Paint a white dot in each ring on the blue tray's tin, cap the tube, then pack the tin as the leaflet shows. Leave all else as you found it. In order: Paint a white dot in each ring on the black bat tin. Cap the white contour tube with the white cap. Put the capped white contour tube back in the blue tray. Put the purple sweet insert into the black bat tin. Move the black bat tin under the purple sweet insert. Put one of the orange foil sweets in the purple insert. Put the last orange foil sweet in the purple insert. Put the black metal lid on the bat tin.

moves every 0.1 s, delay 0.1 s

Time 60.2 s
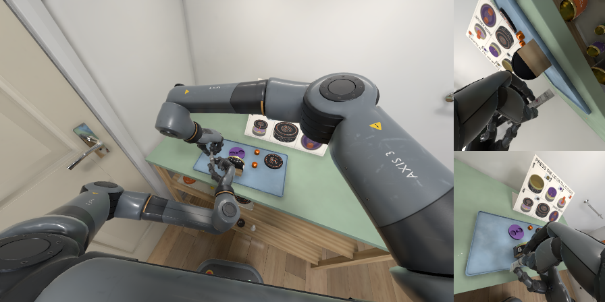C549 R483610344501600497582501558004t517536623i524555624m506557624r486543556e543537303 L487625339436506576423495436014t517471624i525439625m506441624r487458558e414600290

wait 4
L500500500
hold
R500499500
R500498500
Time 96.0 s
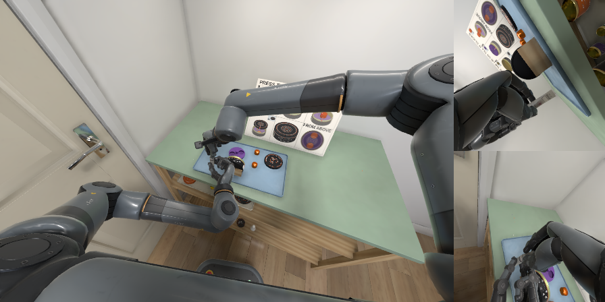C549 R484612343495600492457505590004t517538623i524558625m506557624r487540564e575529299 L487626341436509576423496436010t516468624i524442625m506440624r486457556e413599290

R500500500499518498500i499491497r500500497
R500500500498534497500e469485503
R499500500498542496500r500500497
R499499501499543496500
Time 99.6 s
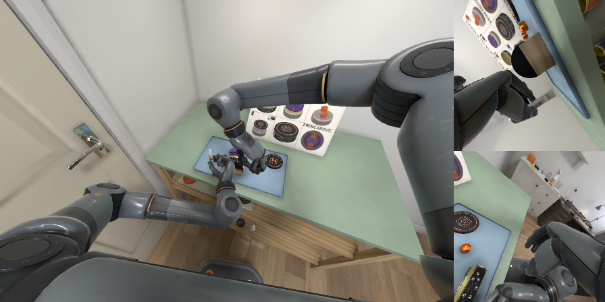C549 R521607324494600496582502442034t516521624i526572625m506572625r487540566e566526300 L487625343430513570430506429011t517468624i525442625m506440625r486457556e416601290

R555507469499526498500e555498477 L500498519505482481500e526525483
R554507469498526498500e553499472 L499497519505481481500e530528477
R554507468498527499500e552500466 L498497518506481481500e536526475
R552507469499526499500e549501461 L498498518506481481500e537519481
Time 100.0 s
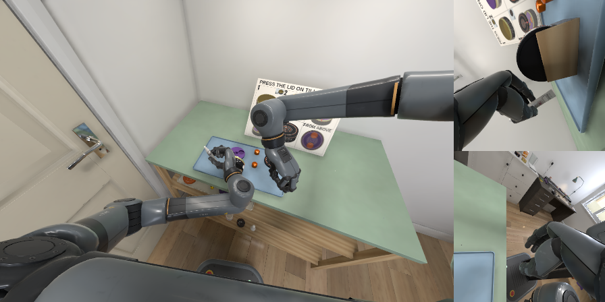C549 R544610311495600497553501415034t516521624i526572625m506572625r487540566e590524290 L486625351419531549459528413011t517468624i525442625m506440625r486457556e427611283

R546506473499522499500e542505461 L498498519506481481500e538513487
R538505478499518499500 L498497519506481481500e536506496
R523503487499512499500 L497498519506481482500e532498504
R509501495499505499500 L497497519506481481500e529493509
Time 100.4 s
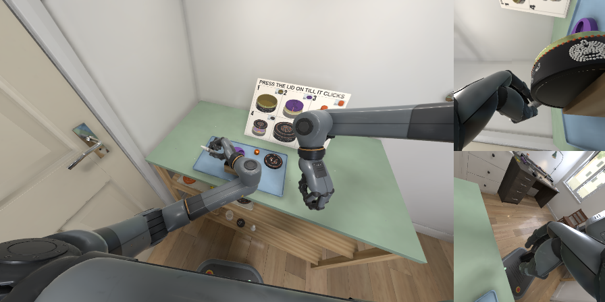C549 R563612300495600499524500403034t516521624i526572625m506572625r487540566e609525273 L485624359420552528496543410011t517468624i525442625m506440625r486457556e443617278

R502501499 L496497519506481481500t500491498
L496497519506481481500
R500500500 L497497519506481481500
L498497518505482481500e520486515
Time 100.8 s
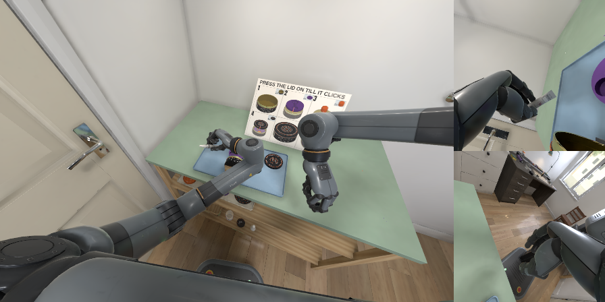C549 R564612300495600498522499402034t516521624i526572625m506572625r487540566e611526271 L484624367433573511536546418011t516468624i524442625m506440625r486457556e456613282

L497497518505482481500e513484519
L495497518506481481500e508482520
L496497518506481481500e506481520
L496497517506481481500e505481519
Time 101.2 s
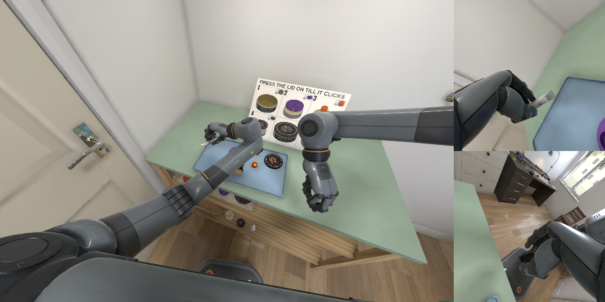C549 R564612300495600498522499402034t516521624i526572625m506572625r487540566e611526271 L483624376458591501572534440011t516468624i524442625m506440625r486457556e464604292

L496497517506481481500e504482517
L496498517505481481500t503490498i500506498e505484514
L495499516505482481500e504486512
L496502515505483482500e500488510
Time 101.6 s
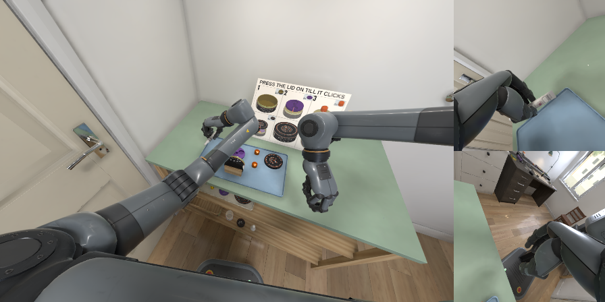C549 R564612300495600498522499402034t516521624i526572625m506572625r487540566e611526271 L482623382483599500592516463011t516468624i524442625m506440625r486457556e465598298

L497511511504487487500e499493506
L497522507503492493500e500500501
L499531503502496497500e500504497
L500536500
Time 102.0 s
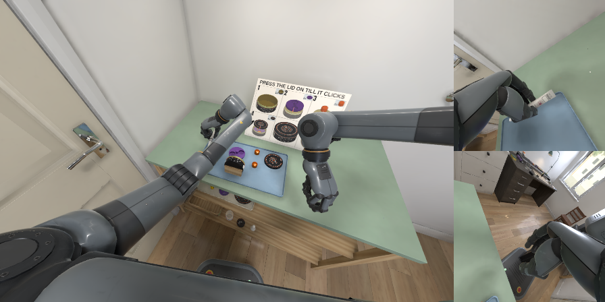C549 R564612300495600498522499402034t516521624i526572625m506572625r487540566e611526271 L481630387500600504598501480011t517468625i525442625m506440625r486457556e465595300

L500531500
L500523500t501493498i500505498m500502499
L500516499t500498499i500502499m500501499
L500511499t500501500i500499500m500499500
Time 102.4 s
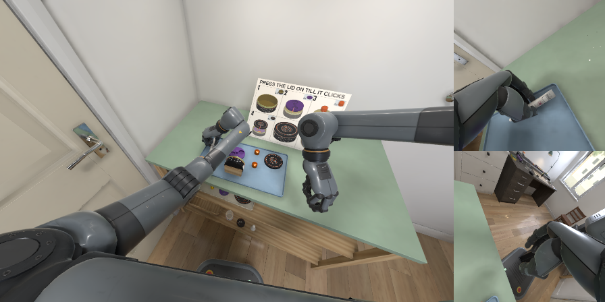C549 R564612300495600498522499402034t516521624i526572625m506572625r487540566e611526271 L481643387500600504598501480012t517469624i525441625m506440625r486457556e466597299

Lt500501500m500498500
Lt500502500i500498500m500497500
L500503500t500502500i500498500m500497500
Lt500505500i501493500m500495500r500501502
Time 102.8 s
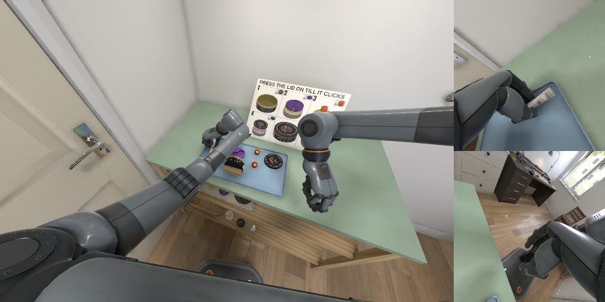C549 R564612300495600498522499402034t516521624i526572625m506572625r487540566e611526271 L481645387500600504598501480016t517471624i525439625m506437625r486457556e466597298

Lt501507499i501491499m500493500r500501505
Lt501508499i501493499m500495500r500503506
Lr500502506
Lt500502500m500498500r500501505
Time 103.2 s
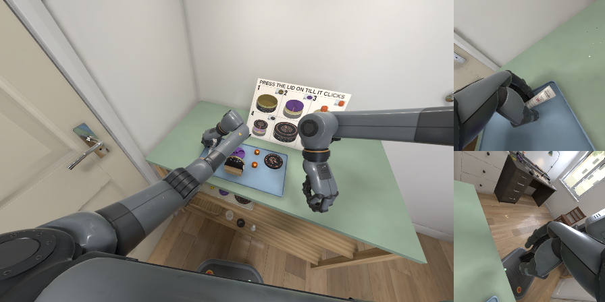C549 R564612300495600498522499402034t516521624i526572625m506572625r487540566e611526271 L481645387500600504598501480029t517477623i526431624m506432624r487460562e466597298

R499499500 Lt499498500i500501500r500500504
Li500501500m500498500
Li500499500m500499500
Lt500495499i500501500m500503500
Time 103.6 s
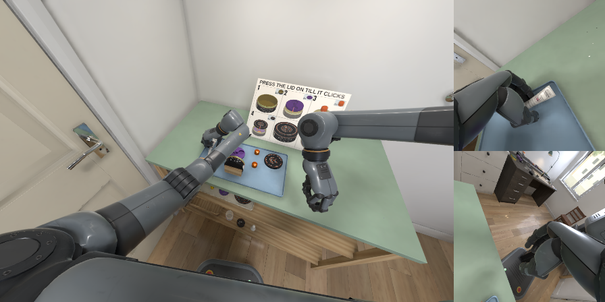C549 R564612300495600498522499402034t516521624i526572625m506572625r487540566e611526271 L481645387500600504598501480029t517477623i525431624m506431624r487460566e466597298

L500498500t501492498i500503499m500505499r500500497
L500494500t501493499
R500500500 L500488500t500502501i500499501m500498501r500500501
L500483500i500498501m500497501
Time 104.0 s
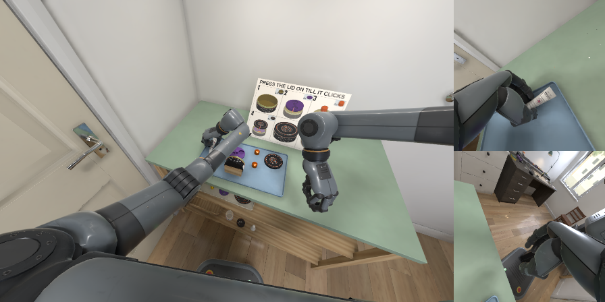C549 R564612300495600498522499402034t516521624i526572625m506572625r487540566e611526271 L481643387500600504598501480019t517470622i525434624m506435624r487460564e466597298

L500488500
R500500500 Lm500499500
hold
L500500500
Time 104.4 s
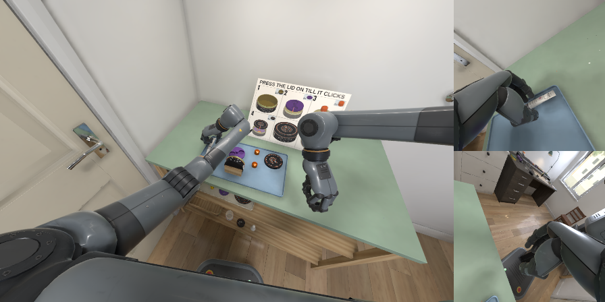C549 R564612300495600498522499402034t516521624i526572625m506572625r487540566e611526271 L481639387500600504598501480026t517475624i525432625m506432625r487460567e466597299

hold
hold
L500496500
L500492500
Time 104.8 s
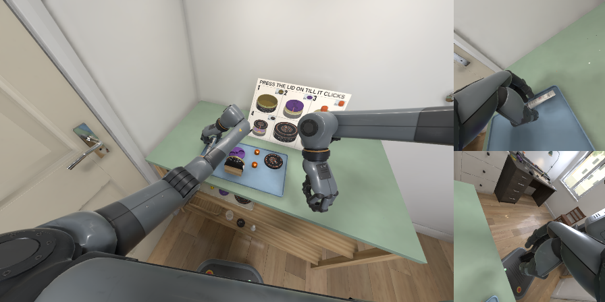C549 R564612300495600498522499402034t516521624i526572625m506572625r487540566e611526271 L481639387500600504598501480027t517475624i525432625m506432625r487460567e466596299

L500490500
L500492500
L500495500
hold
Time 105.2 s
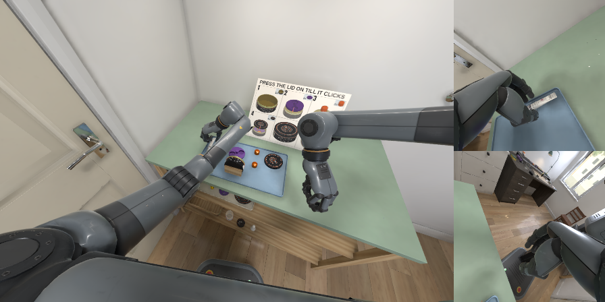C549 R564612300495600498522499402034t516521624i526572625m506572625r487540566e611526271 L481635387500600504598501480027t517475624i525432625m506432625r487460567e466596299

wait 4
Lt500504501i501494502m500503498
Lt500514502i501486502m500516486
Lt500527501i503473501m500525468
Lt501531498i503472498m500519462
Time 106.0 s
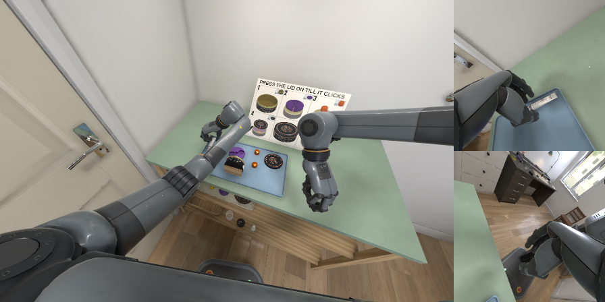C549 R564612300495600498522499402034t516521624i526572625m506572625r487540566e611526271 L481635387500600504598501480034t517483625i526422627m506442617r487460567e466596299

Lm500509466
Lt500515497i501490498m500502483
Li501495499m500502493
Li500497499m500500496
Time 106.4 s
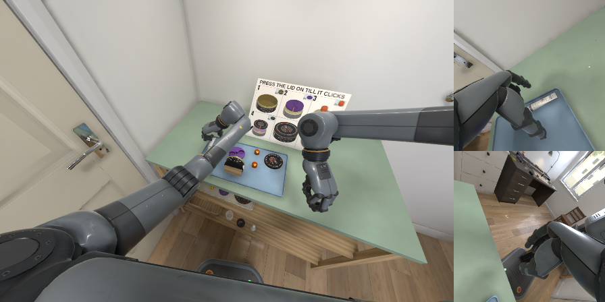C549 R564612300495600498522499402034t516521624i526572625m506572625r487540566e611526271 L481635387500600504598501480065t517509623i529398625m506456579r487460567e466596299

hold
R500500500500501500500t500498500i500503500m500503500 L500499500500501500500t500490502i500503501
R500500500499507499500t500492500i501508500m500508500 L501497499500503500500t500484502i499507500
R500500501499514499500t500487500i501513500m500513500 L503495498500507500500t500482502i499510500
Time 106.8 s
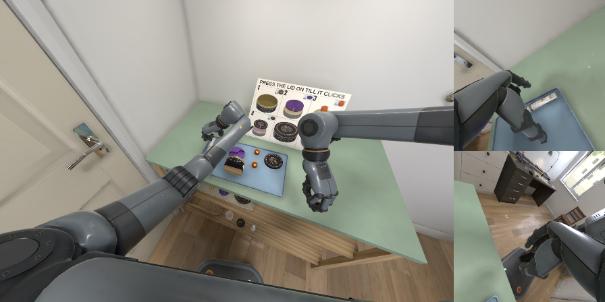C549 R564612300496600498520499402037t516521624i526573625m506574625r487540566e611526271 L482635387500600504598501479064t517508623i529399625m506456575r487460567e465597299

R501500502498521498500i501511500m500511500 L507494496500515500500t500486500i499511499
R501500502498525498500 L512495495500522500500t500488500i499510500
R501501502498526498500 L513497494500525501500t500486500i499512500
R501501502498525498500 L514497494500526501500t500486500i499513500
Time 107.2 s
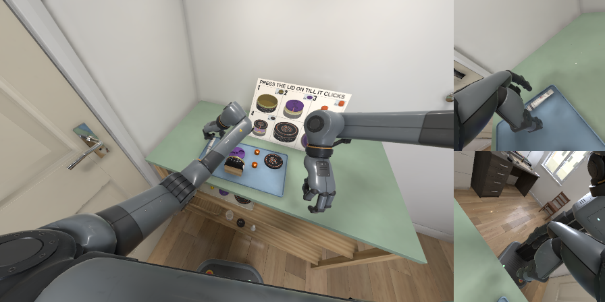C549 R564612301498600496487496401060t516509624i527585625m506586625r487540566e613528268 L486633385501600504589501455039t517490624i527412625m506456575r487460567e461603295

R501500502498522498500t501499500 L514497495500527500500i499511500
R501500501498516499500 L514496495500527500500t500498500i499508500e482510493
R500500501499508500500 L514496494499527500500t500501500i500503500m500500499r500500499e475506498
R499500500500502500500 L514497494499527500500t500503500i500502500m500499500r500499500e470502503
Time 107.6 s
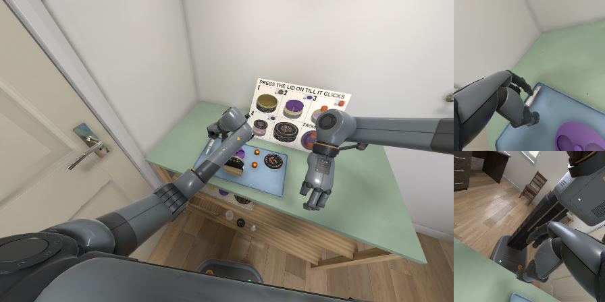C549 R565613301499600494460494409061t517508624i527585625m506586625r487540566e615529266 L491631383500600504567502426022t517479624i526425625m506456575r487460567e456607291

L514497495500526500500i500501500m500500501r500499500e472500503
L514497494499526499500t500496499i499505499m500500499r500500499e478500500
L515497494499527499500t500497500i500503500m500501500r500501500
R501500500 L515497494500527500500
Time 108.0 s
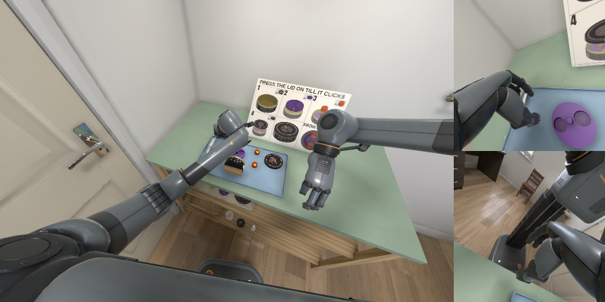C549 R565612301499600494458494409062t517508624i527585625m506586625r487540566e616529265 L498630380501600502532502405023t517481624i526427625m506456575r487459566e444607292

L514497494500527500500t500495499i499505499m500500498r500500499
L514497494499527500500t500499500i500501500m500499500r500500501
L514496495499527500500t500496499i500505499m500500499r500500499
L514496495499527499500t500502501i500498501m500500502r500500501
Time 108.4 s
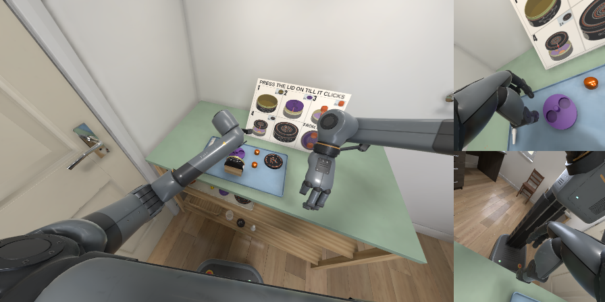C549 R565613301499600494458494409062t517508624i527585625m506586625r487540566e616529265 L504629377500600501491501400015t517476623i525432624m506456573r487460566e439607292

L515496494499527499500
L513496495500524500500
L507498497500513500500
L502499499500504499500
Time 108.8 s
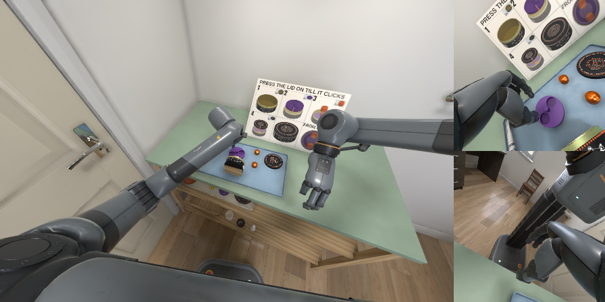C549 R565613301499600494458494409062t517508624i527585625m506586625r487540566e616529265 L511628375499600500452500412018t517478624i526431625m506456575r487460567e435605294

hold
hold
hold
hold
L499501500
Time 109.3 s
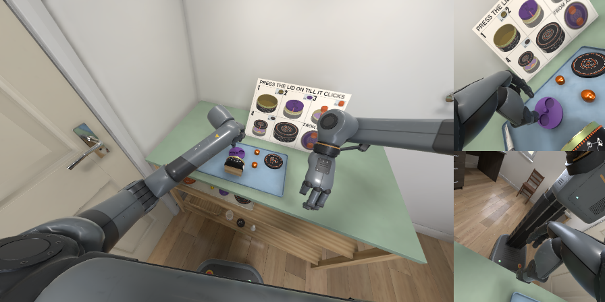C549 R565613301499600494458494409062t517508624i527585625m506586625r487540566e616529265 L511628374500600500449500414018t517478624i526430625m506456575r487460567e435605294

hold
hold
Lt500498500i500501500
L500505500t500496499i500503499
L501511499t500492499i499507499m500500498r500500498
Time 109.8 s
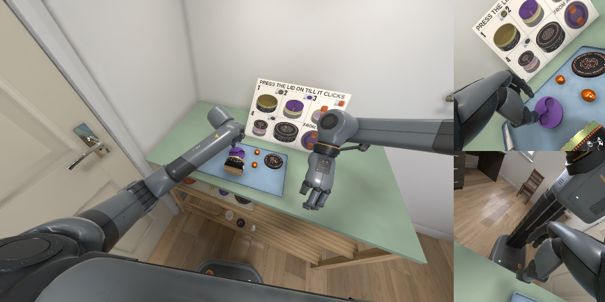C549 R565613301499600494458494409062t517508624i527585625m506586625r487540566e616529265 L511628375500600500449500414017t517477624i526431625m506456575r487460567e435605294

L502520499t500498500i500501500m500500499r500499500e498503497
L502526499t500496499i500503499m500500499r500500499
L501523499t500501500i500499500m500500501r500500501
L501515499
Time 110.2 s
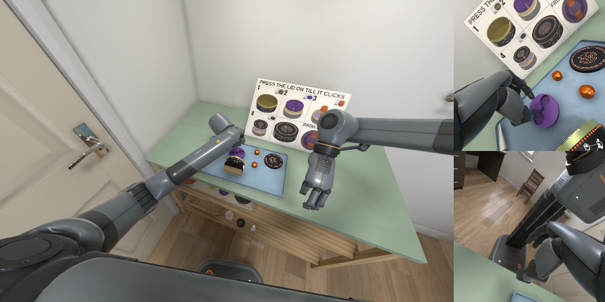C549 R565612301499600494458494409062t517508624i527585625m506586625r487540566e616529265 L511636374500600500449500414011t517473623i525434624m506456574r487459566e435606292

L500511499
L500508499i500499501
L500504500
L500501500
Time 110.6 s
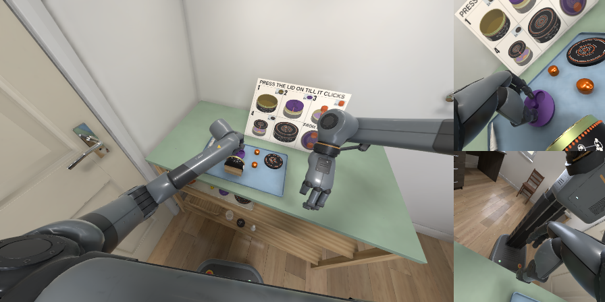C549 R565612301499600494458494409062t517508624i527585625m506586625r487540566e616529265 L512642374500600500449500414011t517473623i525434625m506456575r487460566e435608291

hold
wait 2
Lt500498501i500504500
Lt500496501i500506500
Lt500496500i499506499
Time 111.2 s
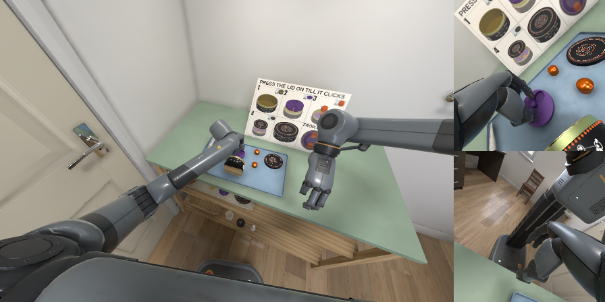C549 R565612301499600494458494409062t517508624i527585625m506586625r487540566e616529265 L512642374500600500449500414010t517473624i525435625m506456575r487460566e435608291

Lt500494500i499506500
Lt500494500i500506500
hold
Lt500499499i500503499
